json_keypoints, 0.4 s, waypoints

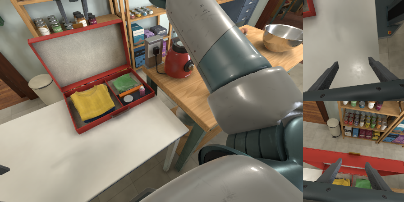R 889 -137 396, 53 0 -85, 1 -100 0, 77. L 425 295 142, 0 0 -100, -100 -1 0, 100. Base. Camera 121 -41 625, 54 -36 -76, -55 -83 0
{"right": {"points": [826.0, -137.3, 497.9, 888.8, -88.3, 395.8, 889.7, -185.7, 396.1]}, "left": {"points": [424.7, 294.9, 261.8, 364.9, 294.7, 141.8, 484.7, 295.5, 141.8]}, "base": [0.0, 0.0, 0.000]}

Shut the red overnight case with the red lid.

{"right": {"points": [846.2, -137.4, 488.0, 914.1, -87.9, 389.4, 915.2, -185.3, 389.4]}, "left": {"points": [424.8, 294.8, 261.8, 365.0, 294.7, 141.8, 484.8, 295.5, 141.8]}}
